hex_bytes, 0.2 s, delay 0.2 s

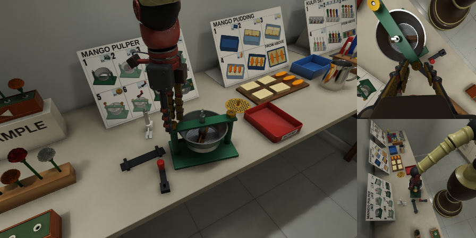R -42 348 401, 1 100 0, -31 1 -95, 42. Base. Camera 506, -5 65 75, 100 7 0

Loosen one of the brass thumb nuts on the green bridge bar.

80380280A800800800DD1800800800
